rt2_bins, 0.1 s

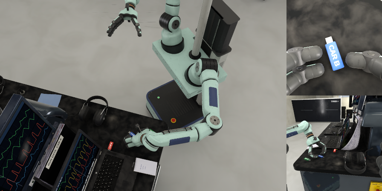R 455 -113 1313, 60 80 -7, 79 -60 -9, 152, tips 0 -92 177, 15 90 178, -15 90 178. L 655 365 992, 13 -56 -82, -99 -13 -7, 34, tips 0 29 159, 15 -27 160, -15 -28 160. Camera 879 942 2546, -23 -44 -87, -88 47 -1

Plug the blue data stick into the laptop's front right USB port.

0 128 128 128 128 128 128 0 128 128 128 128 128 128 128 128 128 128 128 128 128 128 128 202 128 127 128 128 130 128 128 130 129
